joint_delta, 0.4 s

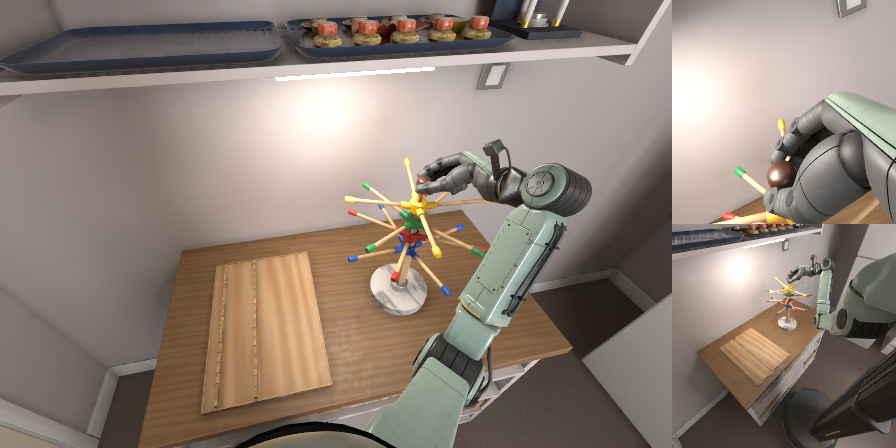R joints 52 44 103 54 -101 37, 618 -322 430, 46 67 -59, 82 -57 0, 25, tips 20 34 148, 31 77 150, 8 79 149, -14 52 68. Torso joints 696. Base. Head -11 43. Camera 111 -16 821, 72 -14 -68, -19 -98 0

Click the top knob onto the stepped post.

R498483506494510493485t502515496i498491498m500495498r500500500
